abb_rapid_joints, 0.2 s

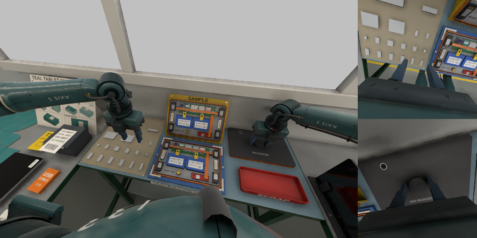R joints 86 43 -107 81 -94 66 -140, 541 -265 776, 9 0 -100, 1 -100 0, 52. L joints 90 64 -94 124 -92 87 -120, 374 250 883, 0 0 -100, 0 -100 0, 50. Torso joints 335. Base. Head 12 43. Camera 110 17 1267, 71 15 -69, 21 -98 0
T_ROB_R: MoveAbsJ [85.8,42.8,-106.9,81.2,-93.9,65.9,-140.2], vmax, fine, tool0;
T_ROB_R: g_MoveTo 52.5;
T_ROB_L: MoveAbsJ [90.1,63.9,-93.9,123.6,-92.2,86.5,-120.4], vmax, fine, tool0;
T_ROB_L: g_MoveTo 49.9;
Set_torso [334.8];
Set_base [0.0,0.0,0.0];
Set_head [12.0,43.4];

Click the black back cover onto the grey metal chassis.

T_ROB_R: g_MoveTo 36.5;
